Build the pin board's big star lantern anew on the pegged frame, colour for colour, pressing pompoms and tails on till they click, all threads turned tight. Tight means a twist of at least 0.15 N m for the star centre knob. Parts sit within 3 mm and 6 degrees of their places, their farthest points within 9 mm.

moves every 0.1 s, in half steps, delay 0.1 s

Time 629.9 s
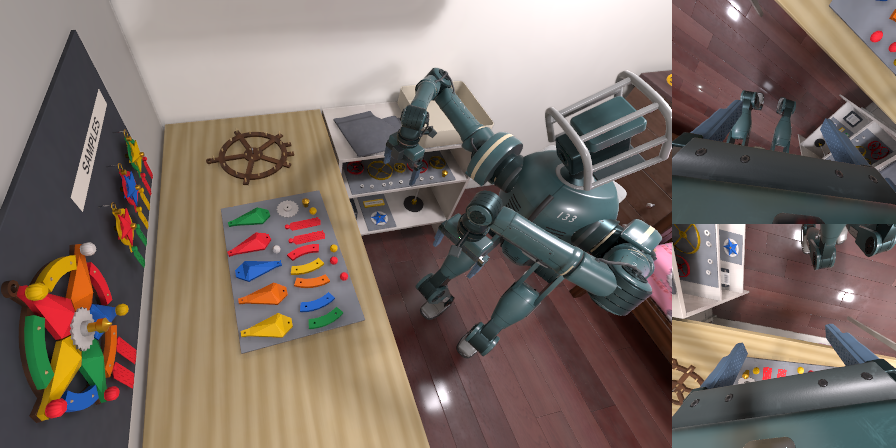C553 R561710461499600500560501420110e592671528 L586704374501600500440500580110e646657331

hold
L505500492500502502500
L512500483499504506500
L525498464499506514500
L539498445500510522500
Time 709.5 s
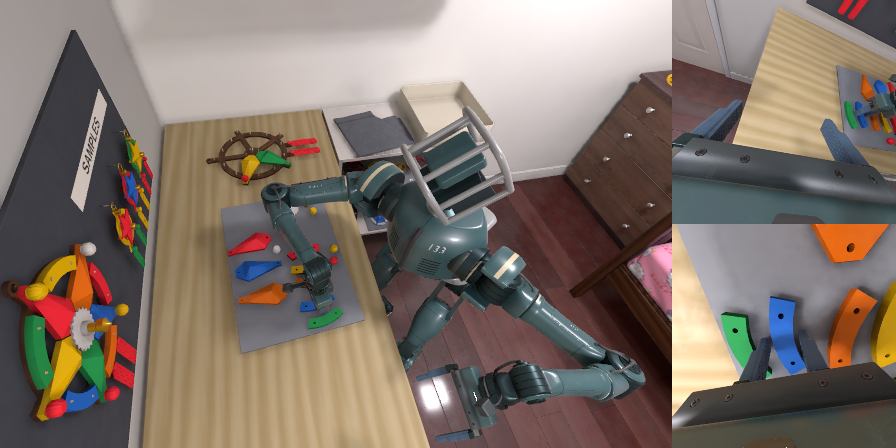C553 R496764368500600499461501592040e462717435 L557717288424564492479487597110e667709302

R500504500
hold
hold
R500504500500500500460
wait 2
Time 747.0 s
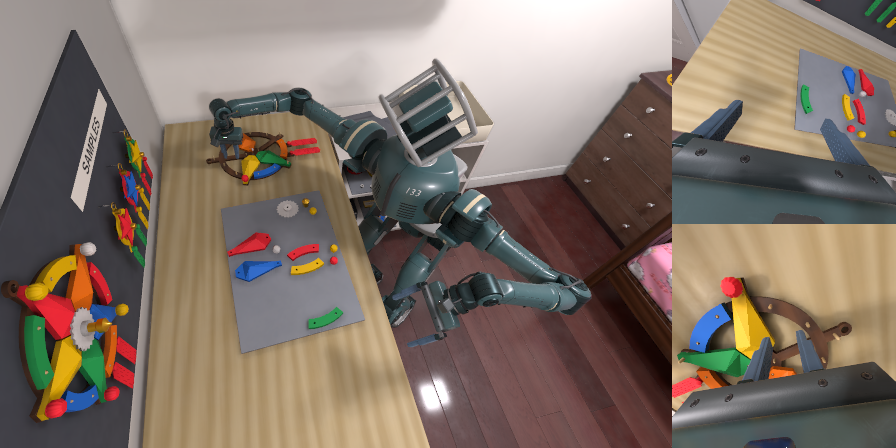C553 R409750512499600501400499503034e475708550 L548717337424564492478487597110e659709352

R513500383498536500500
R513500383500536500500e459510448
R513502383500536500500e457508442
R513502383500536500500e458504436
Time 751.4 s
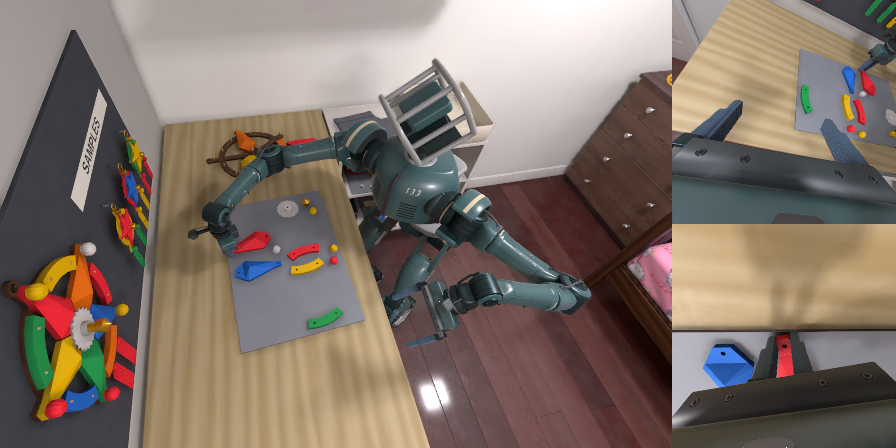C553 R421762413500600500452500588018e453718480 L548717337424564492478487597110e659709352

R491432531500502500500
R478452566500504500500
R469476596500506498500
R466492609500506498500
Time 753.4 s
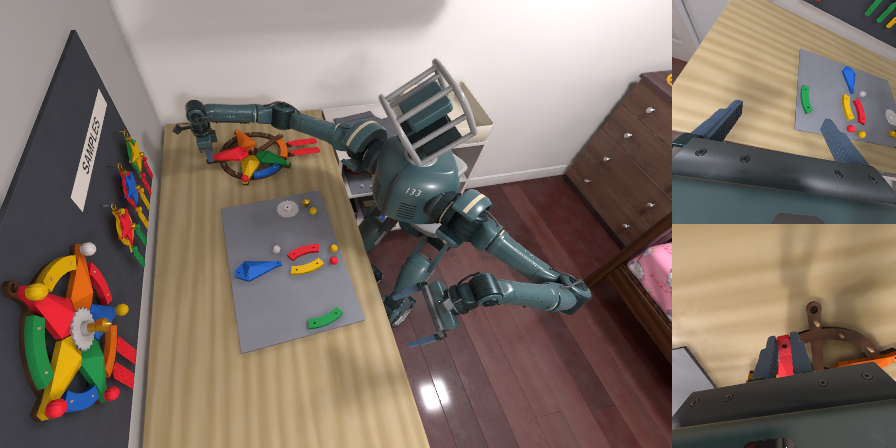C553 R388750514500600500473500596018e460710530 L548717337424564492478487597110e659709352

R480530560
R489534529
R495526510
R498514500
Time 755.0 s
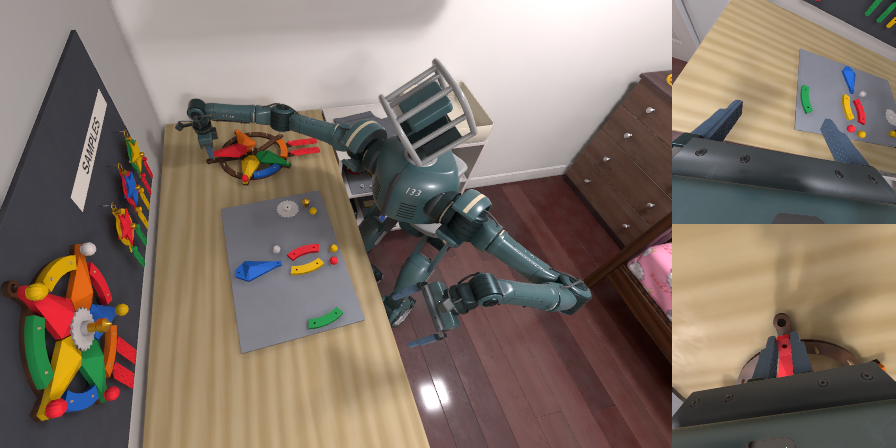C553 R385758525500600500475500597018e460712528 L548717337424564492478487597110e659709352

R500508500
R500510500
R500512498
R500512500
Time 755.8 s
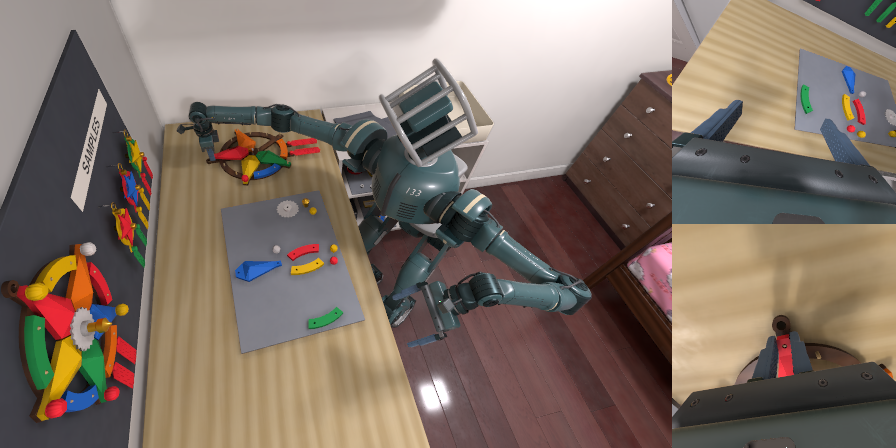C553 R385762525500600500475500597018e460713529 L548717337424564492478487597110e659709352

R500516498
R500516500
R500512500
R500506500
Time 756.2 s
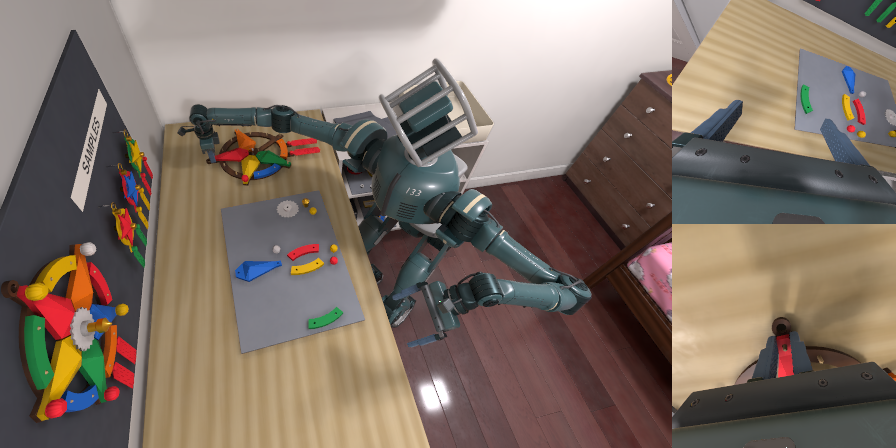C553 R385764525500600500475500597018e460714529 L548717337424564492478487597110e659709352

R500502500500502500500
hold
hold
R500502500500500500516
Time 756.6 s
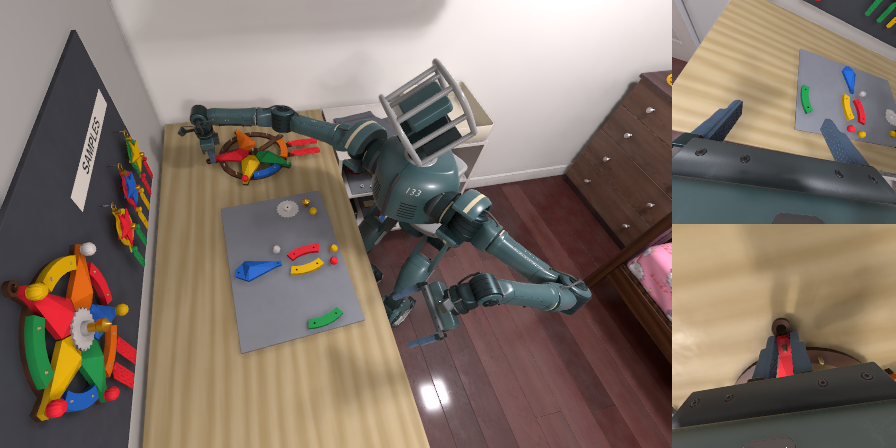C553 R385764525500600500475500597018e460714529 L548717337424564492478487597110e659709352

hold
hold
R500498500
hold
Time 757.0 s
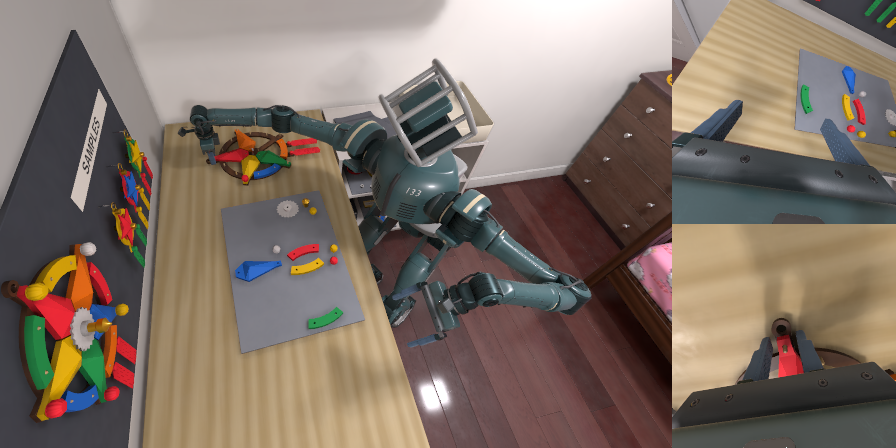C553 R385765525500600500475500597034e460714530 L548717337424564492478487597110e659709352

hold
R500496500
R500486500
R500474500
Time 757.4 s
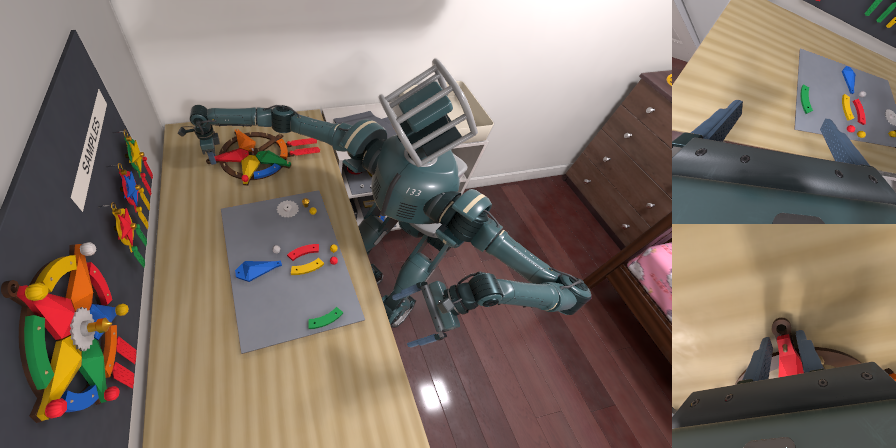C553 R385764525500600500475500597034e460714530 L548717337424564492478487597110e659709352

R502450496
R507432485
R524440456
R543464428
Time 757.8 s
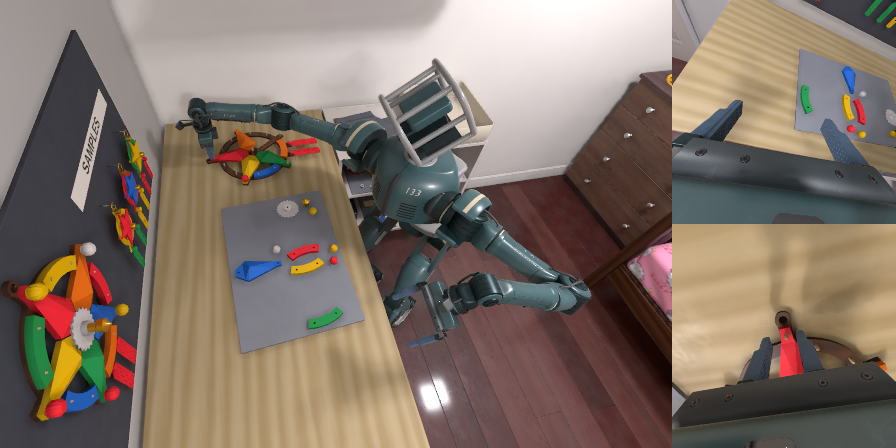C553 R386754523500600500475500597034e460711530 L548717337424564492478487597110e659709352

R558486409498498500500
R563496401
R565502399
R563502399
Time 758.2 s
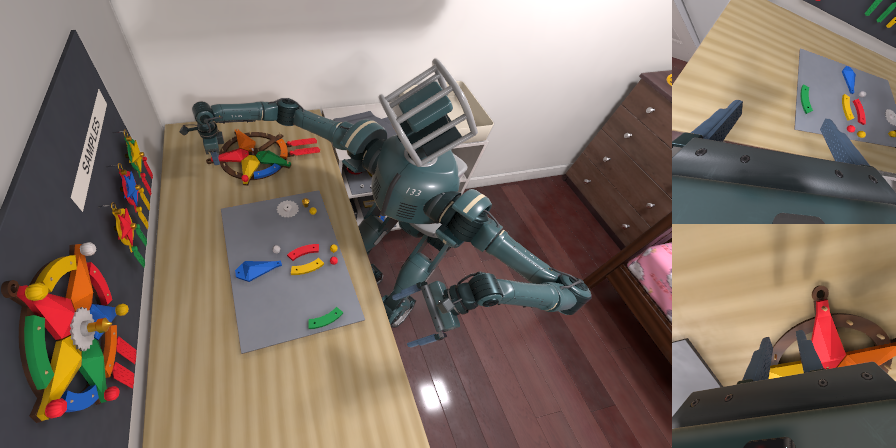C553 R397749507499600500474500597034e464711537 L548717337424564492478487597110e659709352

R563502399
R564502397498498498500
R564502397e486500481
R564502397500498498500e482498472
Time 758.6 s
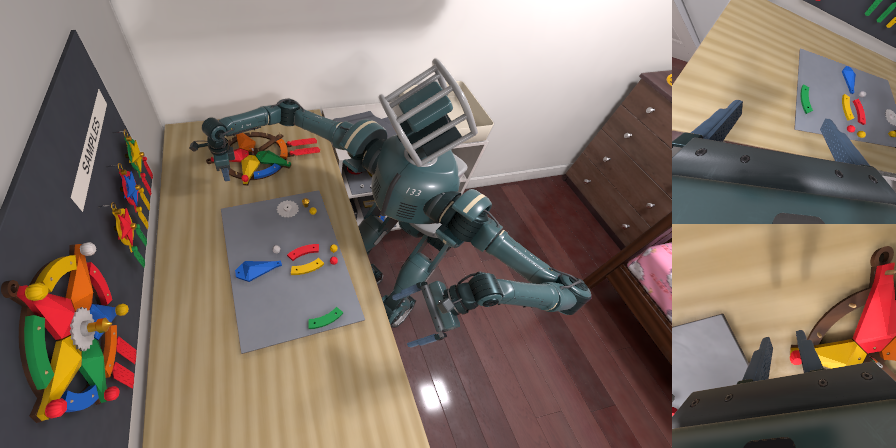C553 R410749487499600500474500597034e464712537 L548717337424564492478487597110e659709352

R563500399
R565500399
R563500401
R563500401498498498500
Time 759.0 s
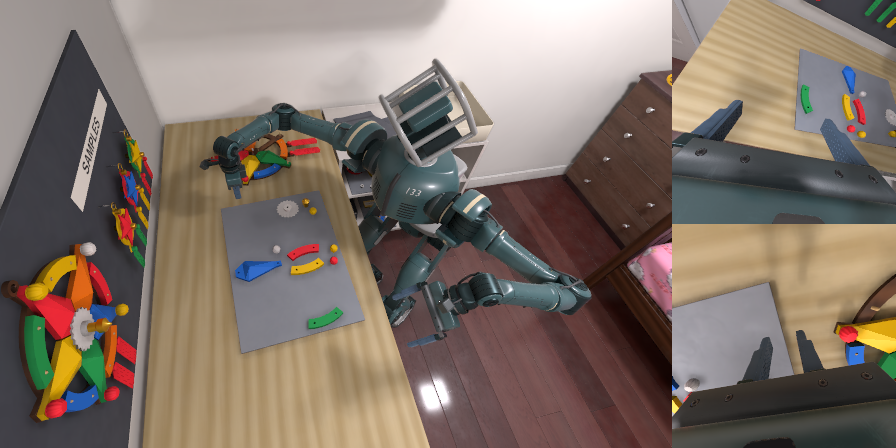C553 R423749466499600501473499596034e460712529 L548717337424564492478487597110e659709352

R563500401
R563500399
R563500399
R563500401500498500500
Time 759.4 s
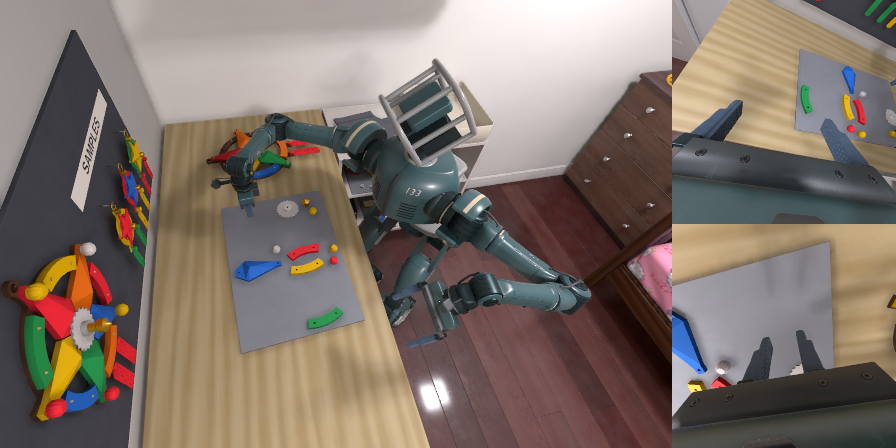C553 R437749446500600500473500596034e455714516 L548717337424564492478487597110e659709352

R563500401e486492414
R561500401e490478411
R561500401
R561502403
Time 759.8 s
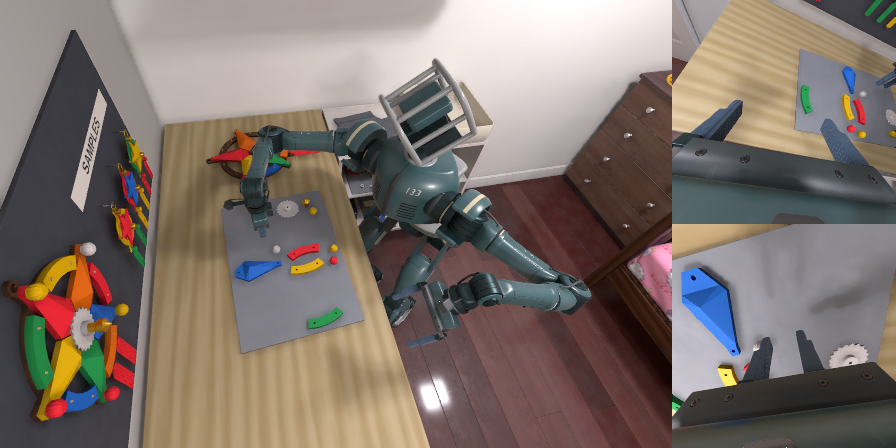C553 R450749425500600500472500596034e452713498 L548717337424564492478487597110e659709352

R556504411
R549506424500498500500
R533514451
R516520473
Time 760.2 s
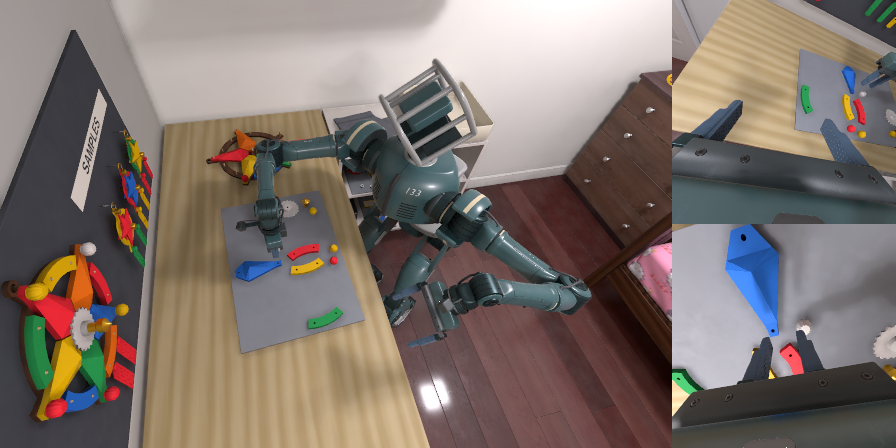C553 R462750407500600501471499596034e453713480 L548717337424564492478487597110e659709352

R505516490
hold
hold
hold
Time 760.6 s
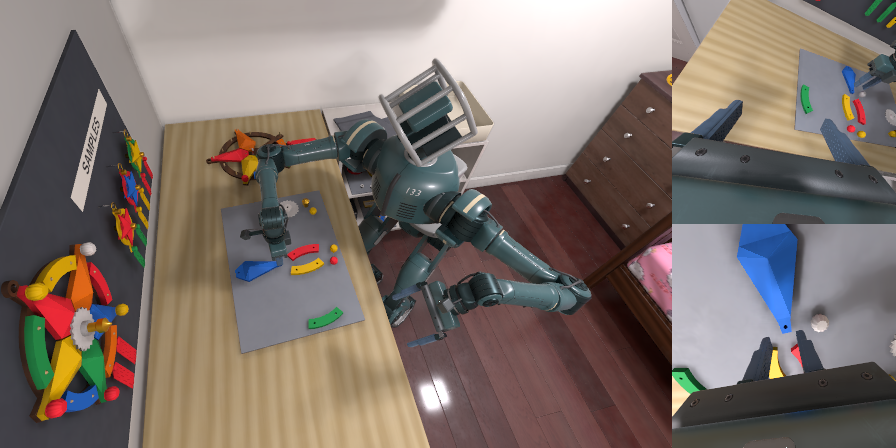C553 R464753403500600500471500596034e454714476 L548717337424564492478487597110e659709352

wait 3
R500512504
R499524506
R499538506
R500544502
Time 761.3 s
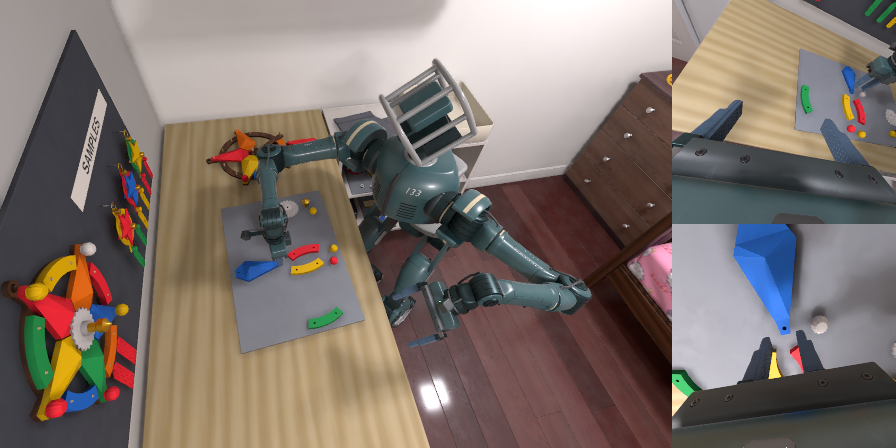C553 R464755404500600500471500596034e454715477 L548717337424564492478487597110e659709352

R500542502
R500534500
R500520500
R500510500
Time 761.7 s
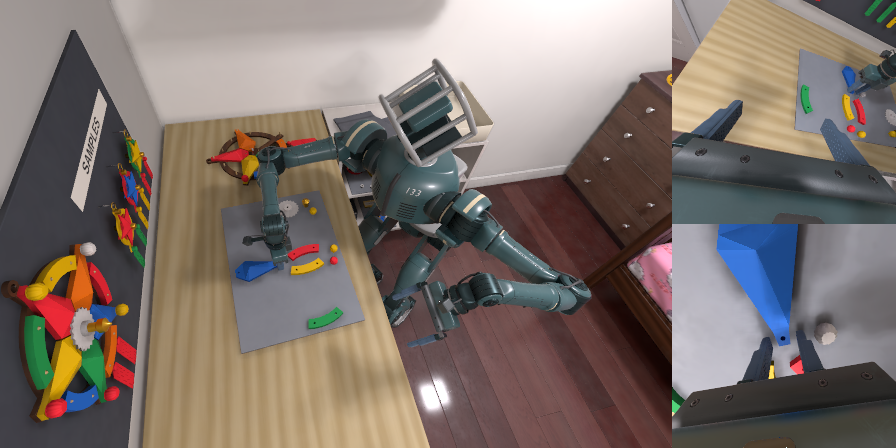C553 R464763404500600500471500596034e454719478 L548717337424564492478487597110e659709352

hold
R500506500500500500500
hold
hold
R500504500502500500479
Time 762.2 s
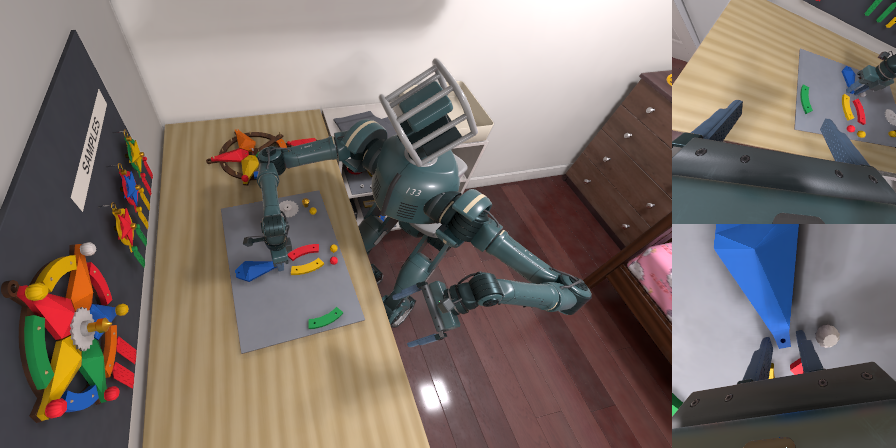C553 R464764404500600499471501596034e454719479 L548717337424564492478487597110e659709352

hold
hold
hold
hold
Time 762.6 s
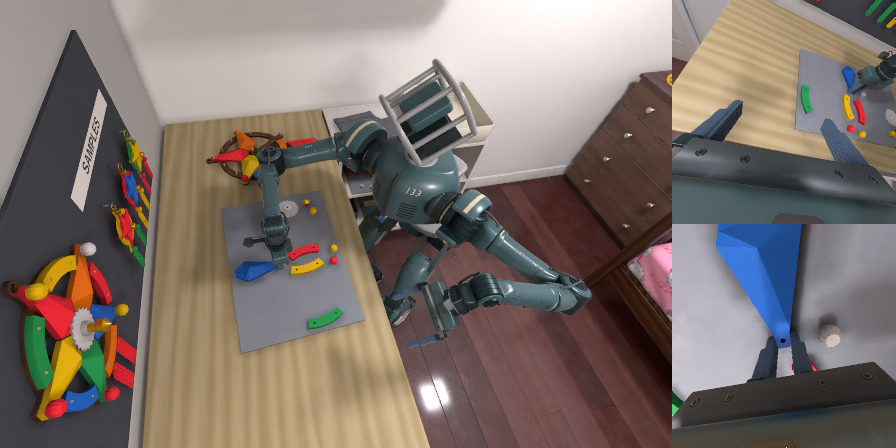C553 R464764403500600499471501596018e454719478 L548717337424564492478487597110e659709352

hold
R500498504
R500486504
R500462504
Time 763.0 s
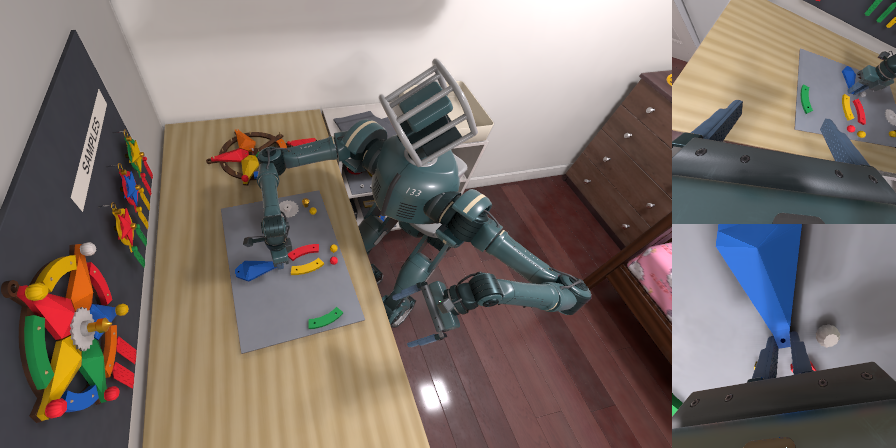C553 R464764404500600500471500596018e454719478 L548717337424564492478487597110e659709352

R500434504
R497430528500498500500
R496448564500494500500
R493472596500490498500e487470595
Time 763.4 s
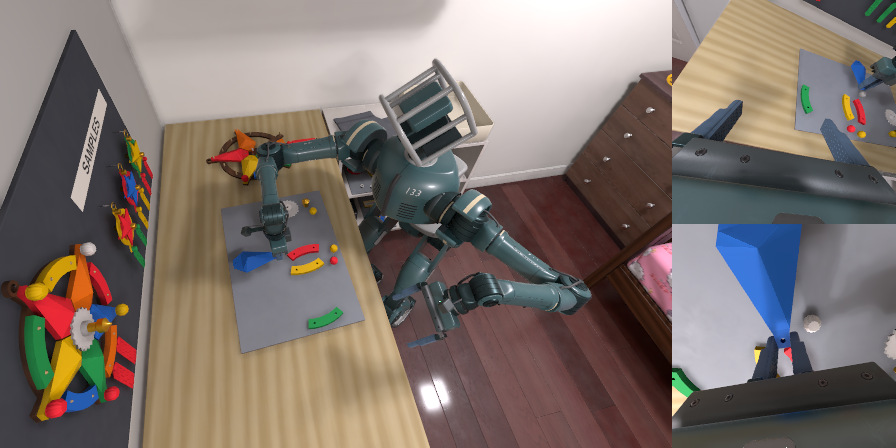C553 R464752408500600500470500595018e453714479 L548717337424564492478487597110e659709352

R492488610500488498500e492472614
R492496614500488498500
R494500616500488498500
R492500616500488498500
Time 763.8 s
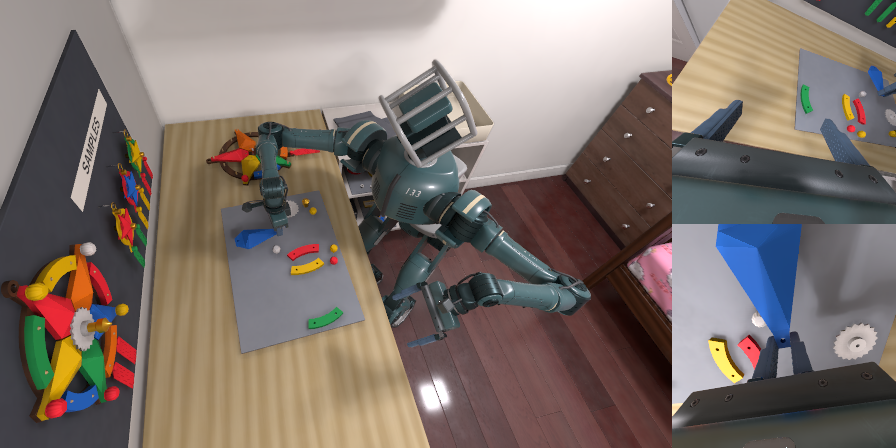C553 R462749431500600500462500593018e452710501 L548717337424564492478487597110e659710352

R492500616500488500500
R492500616500488500500
R492500616500488500500
R492500616500488500500
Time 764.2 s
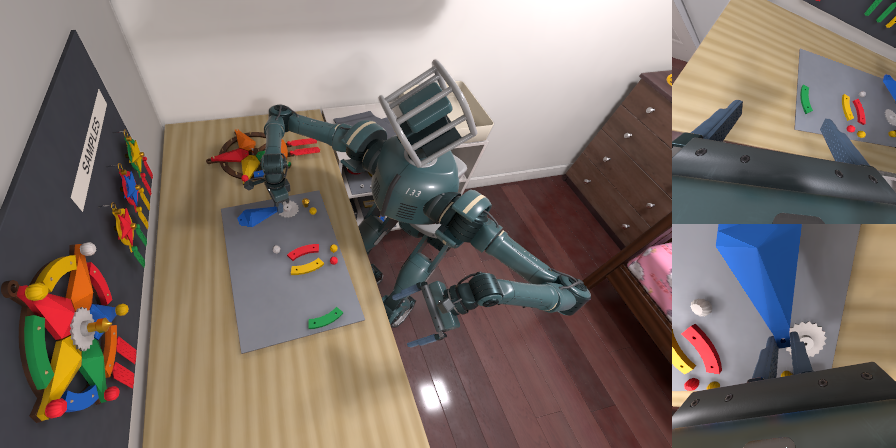C553 R460750455500600499454501589018e458710526 L548717337424564492478487597110e659710352

R492500614502488500500
R492498614502488500500
R492498614500488500500
R492500616500488500500
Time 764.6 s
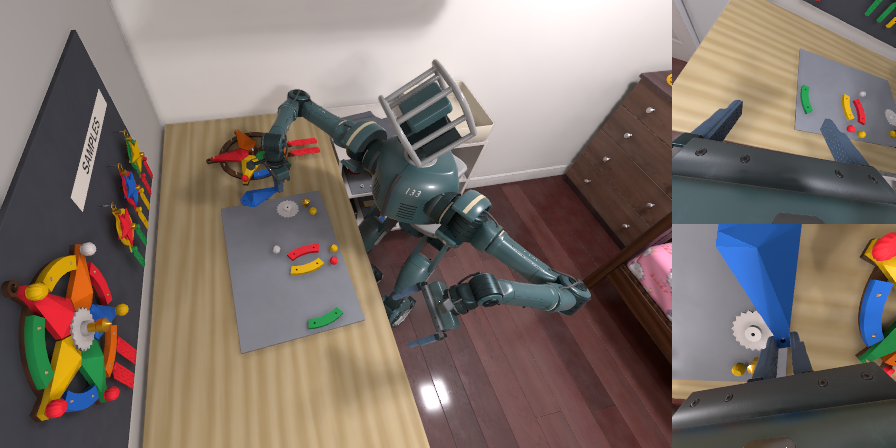C553 R458750478500600500447500585018e473709548 L548717337424564492478487597110e659710352

R492500616500488500500
R492500616500488500500
R492500616500488500500
R492500616502488500500
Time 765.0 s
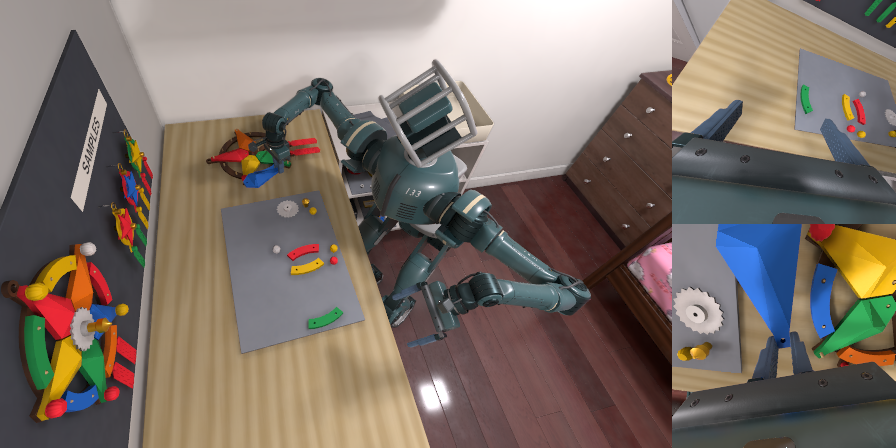C553 R456750502500600499440501580018e495706564 L548717337424564492478487597110e659710352

R492500616502488500500
R492500616502488500500e576498521
R492500616500488500500e565502514
R492500616500488502500e557504509
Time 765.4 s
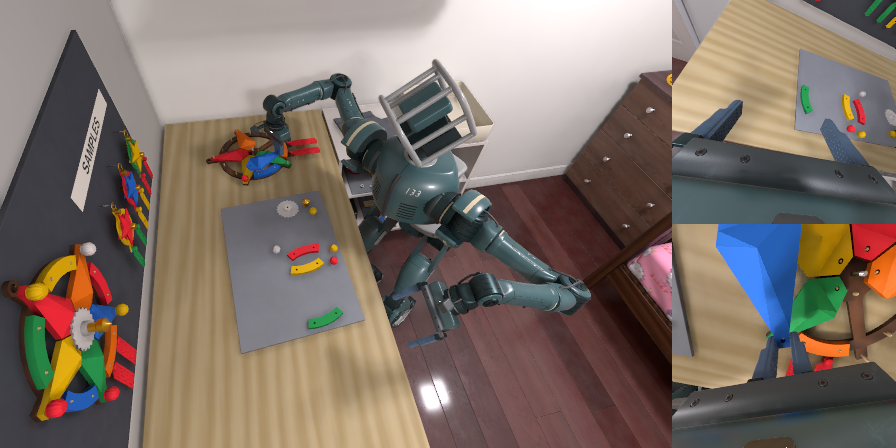C553 R454750526500600500433500574018e513705570 L548717337424564492478487597110e659709352

R491500618502488502500e548506506
R492500616502486500500
R492500616502486500500
R492508606502488500500
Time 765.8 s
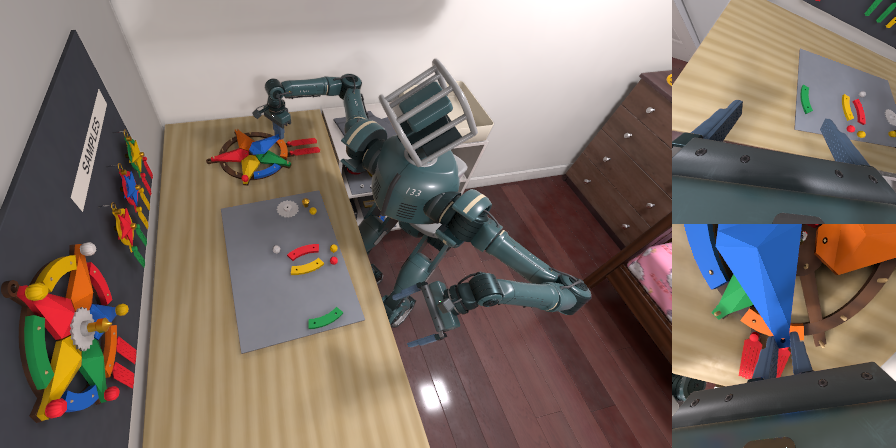C553 R452750550500600500427501568018e523706572 L548717337424564492478487597110e659709352

R496524588500492500500
R497534558500494500500e508510501
R497536528e506512501
R499526508e504508500
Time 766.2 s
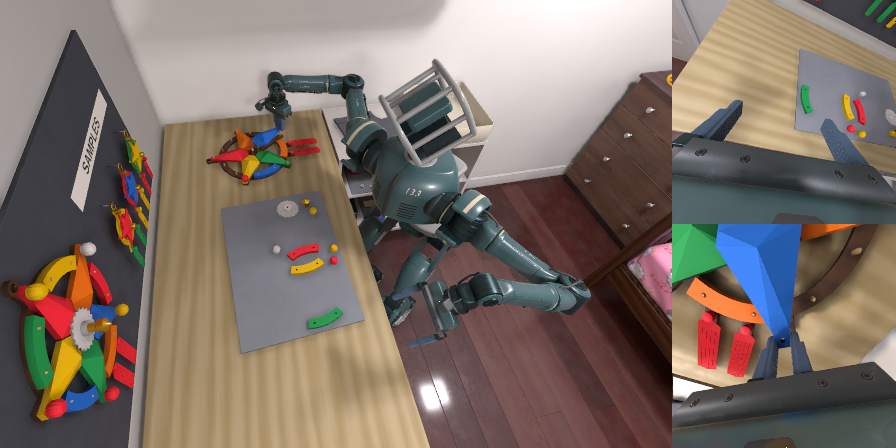C553 R451755566500600499423501564018e526706572 L548717337424564492478487597110e659709352

Re504504500
hold
hold
hold
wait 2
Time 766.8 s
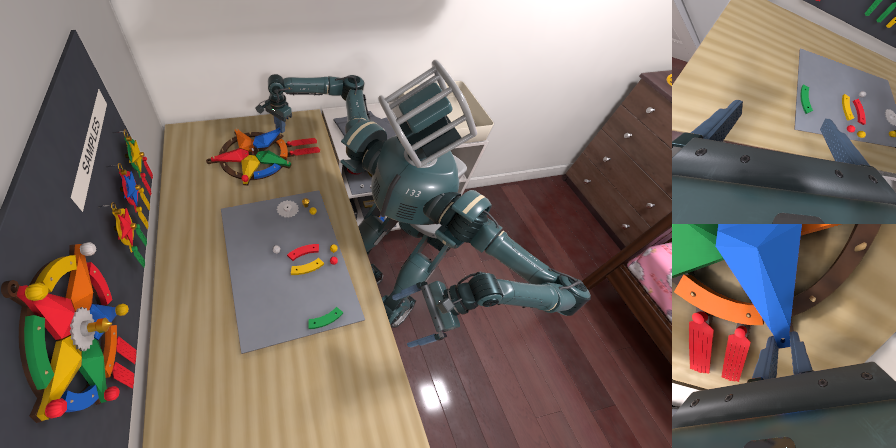C553 R451757566500600500423500564018e526707572 L548717337424564492478487597110e659710352

hold
R500502500500498500500
R498504504500496500500
R497506506500496500500
R497506506500496500500
R500506504
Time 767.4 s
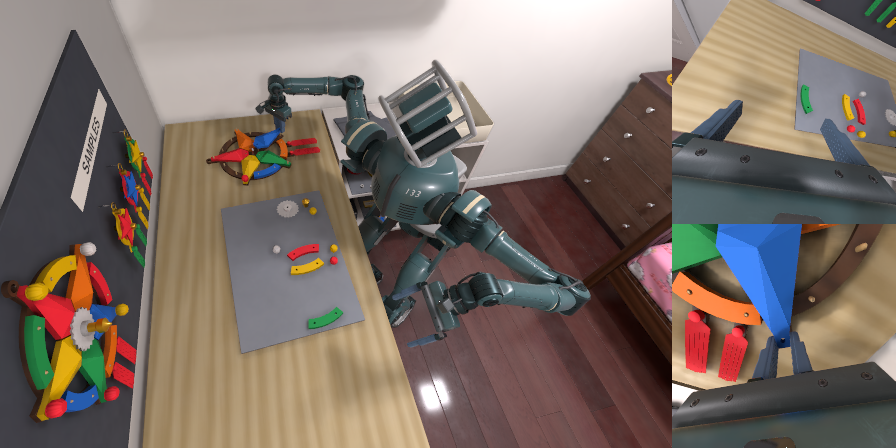C553 R451758567500600500422500562018e526707572 L548717337424564492478487597110e659710352

R500506502
R500508502
R500510500
R500510500500498500500
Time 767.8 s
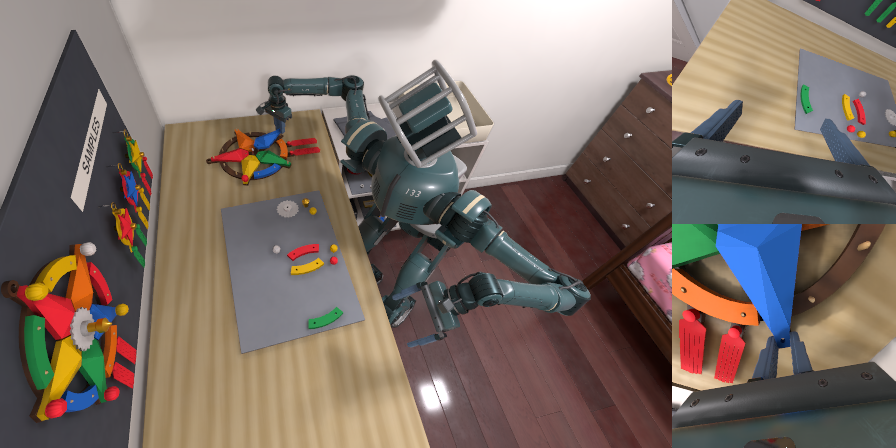C553 R451760568500600500421500562018e526707572 L548717337424564492478487597110e659710352

R500512500
R500514500500500500500
R502516500
R502516500
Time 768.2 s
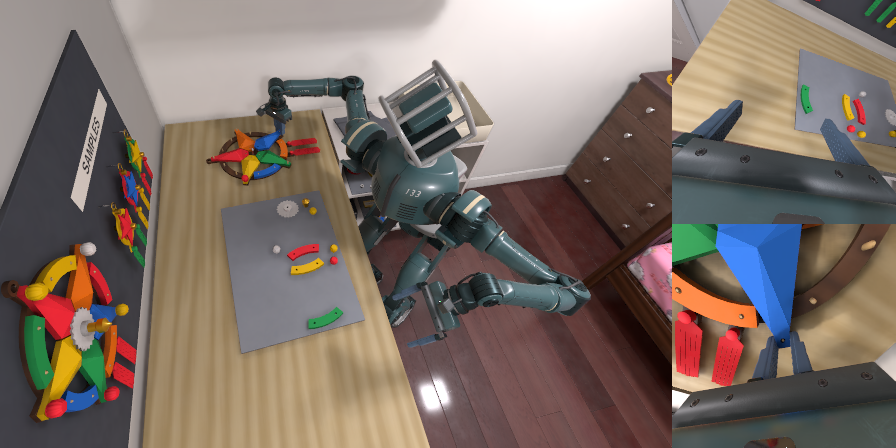C553 R451761567500600500421500561018e526708572 L548717337424564492478487597110e659710352

R502516500
R502516500
R502516500
R502512500
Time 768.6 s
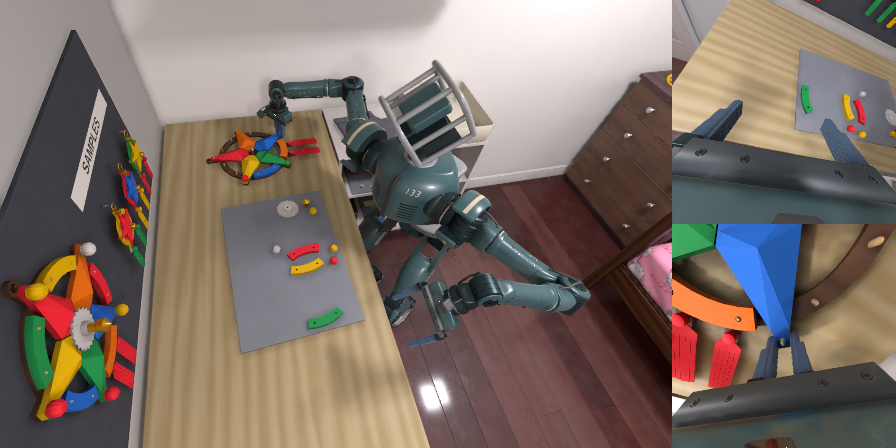C553 R451764567500600500421500561018e526708572 L548717337424564492478487597110e659710352

R500506500
R500504500
hold
hold
R500500500500500500500
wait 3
R500500500500500500512
R500502500
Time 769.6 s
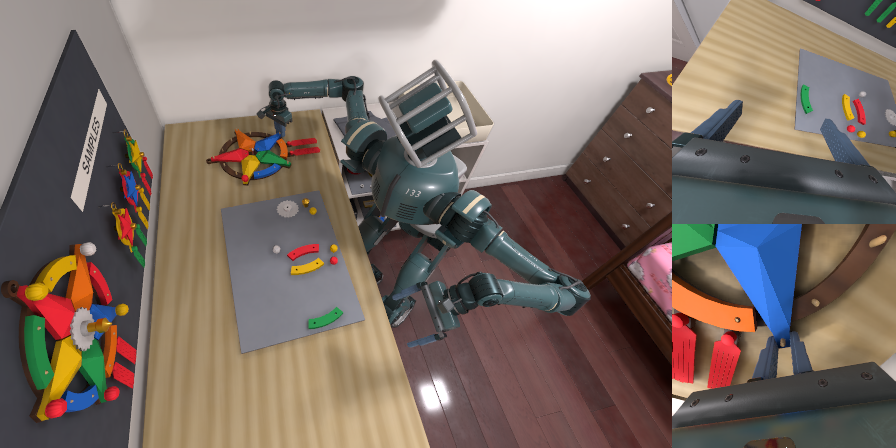C553 R451764567500600500421500561018e526708572 L548717337424564492478487597110e659710352

hold
hold
hold
R500498500
R500492500
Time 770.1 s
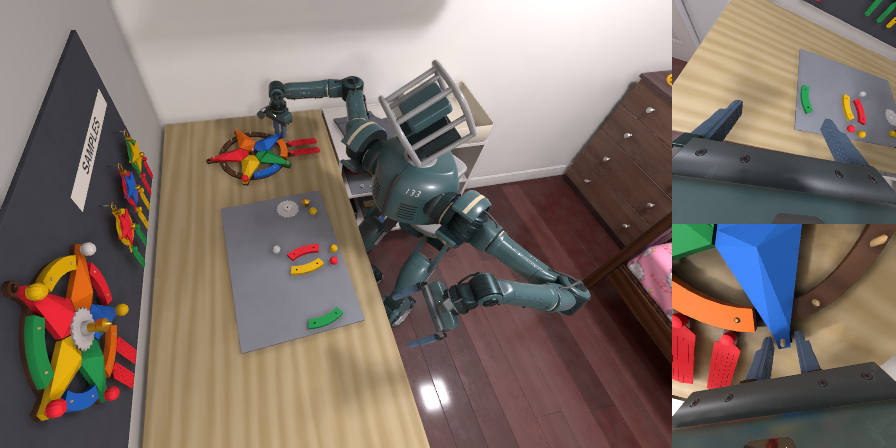C553 R451765567500600500421500561030e526708572 L548717337424564492478487597110e659710352

R500484500
R500468498
R501444494
R502432478e494488499
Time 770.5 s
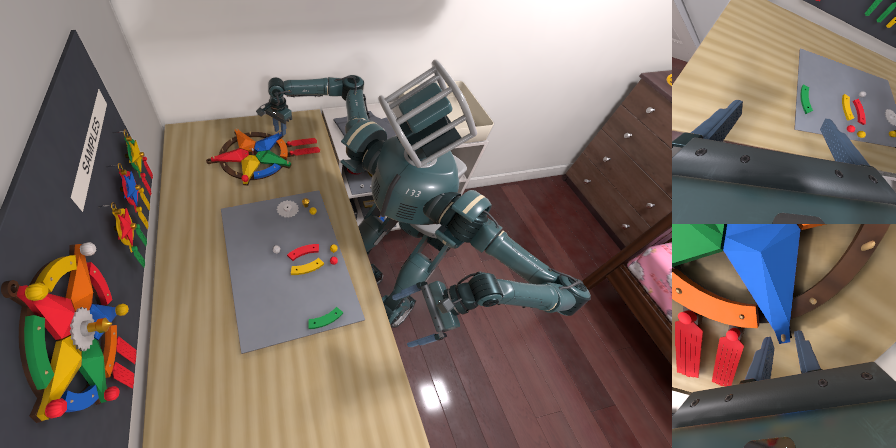C553 R451760567500600500421500561030e526707572 L548717337424564492478487597110e659710352

R507444444
R512466413500500500514
R516486393
R516496385e482500498
